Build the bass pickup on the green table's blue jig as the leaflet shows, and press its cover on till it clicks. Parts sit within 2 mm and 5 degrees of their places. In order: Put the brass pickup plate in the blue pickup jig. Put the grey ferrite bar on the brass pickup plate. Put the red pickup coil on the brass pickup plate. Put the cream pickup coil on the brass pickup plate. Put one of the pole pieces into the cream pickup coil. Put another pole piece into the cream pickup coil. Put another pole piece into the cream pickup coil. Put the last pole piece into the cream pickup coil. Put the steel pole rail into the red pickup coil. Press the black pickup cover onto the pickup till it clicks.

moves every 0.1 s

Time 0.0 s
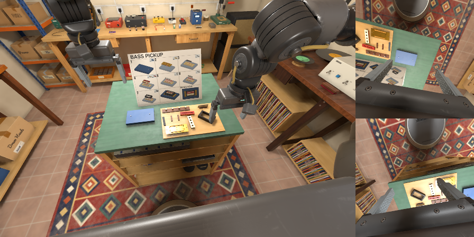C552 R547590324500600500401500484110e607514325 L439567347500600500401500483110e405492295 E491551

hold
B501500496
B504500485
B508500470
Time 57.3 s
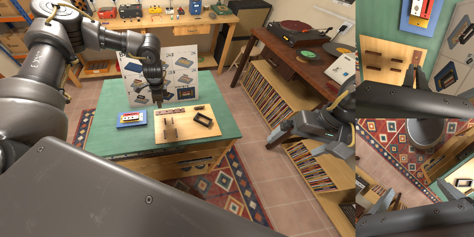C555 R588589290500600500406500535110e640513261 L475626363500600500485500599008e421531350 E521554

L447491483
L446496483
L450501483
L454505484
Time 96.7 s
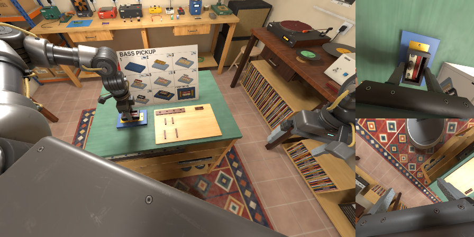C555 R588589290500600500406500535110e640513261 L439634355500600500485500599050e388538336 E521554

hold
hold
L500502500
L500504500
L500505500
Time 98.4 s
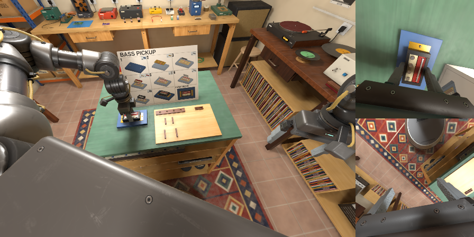C555 R588589291500600500406500535110e640513262 L439638356500600500485500599050e389541338 E521554

L500514500
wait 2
L500512500
L500509500
L500505500
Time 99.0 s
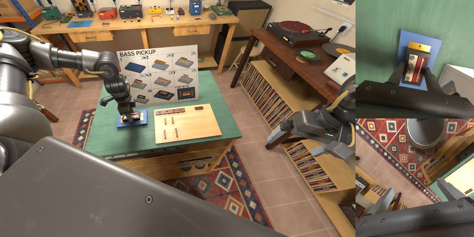C555 R588589291500600500406500535110e640513262 L439638355500600500485499599050e389541338 E521554

L500500500
L500498500
hold
L501497500
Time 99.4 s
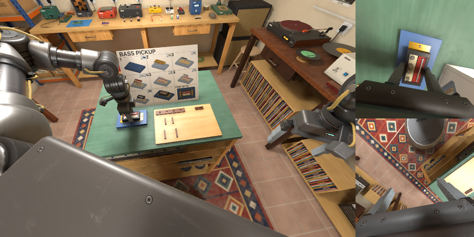C555 R588589290500600500406500535110e640513261 L439637354500600500485500599050e389540336 E521554

hold
hold
L500499500
hold
hold
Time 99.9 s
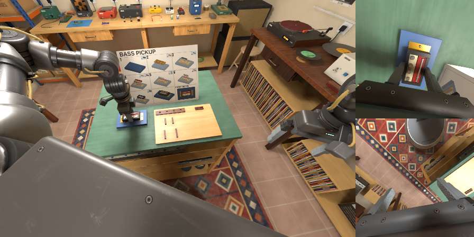C555 R588589290500600500406500535110e640513261 L439637355500600500485500599050e389540337 E521554

hold
L500500499
L500502499
L500502500
L500501500
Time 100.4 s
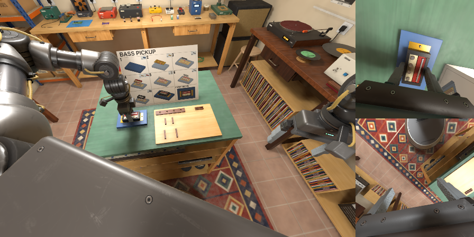C555 R588589290500600500406500535110e640513261 L439638355500600500485500599050e388541337 E521554

hold
hold
L500501500500500499521
hold
hold
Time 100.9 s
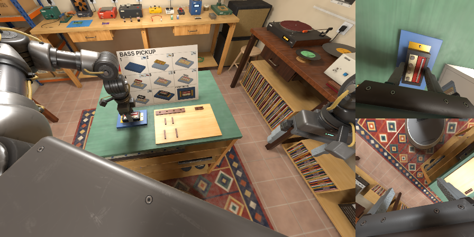C555 R588589290500600500406500535110e640513261 L439638355500600501485499599050e388541337 E521554

L500501500499500500500
hold
hold
L500497500
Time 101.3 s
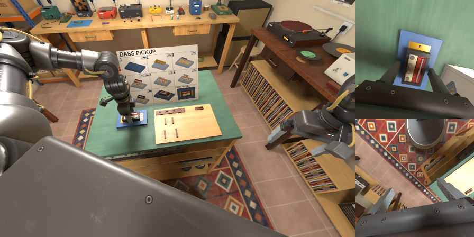C555 R588589290500600500406500535110e640513261 L439638355500600500485500599071e388541337 E521554

L500493500
L500486500
L500477499e496485496
L501467496e497479495
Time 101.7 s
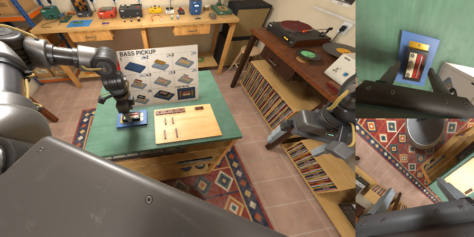C555 R588589290500600500406500535110e640513261 L439634355500600500485500599071e388538336 E521554

L504458491
L505458488
L505464488e498476494
L504472491e500477495
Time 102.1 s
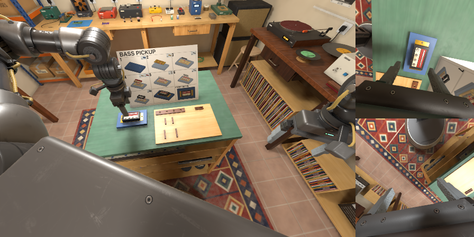C555 R588589291500600500406500535110e640513261 L441616351500600500485500599071e386528333 E521554

L503480494e500482496
L501488496
hold
L500499500
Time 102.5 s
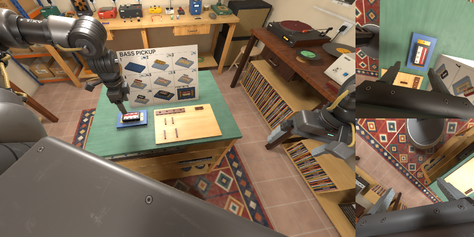C555 R588589290500600500406500535110e640513261 L441610349500600500485500599071e386524332 E521554

hold
hold
hold
hold
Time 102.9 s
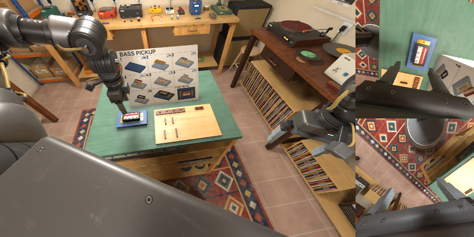C555 R588589290500600500406500535110e640513261 L441610349500600500485500599071e386524332 E521554

hold
hold
hold
hold
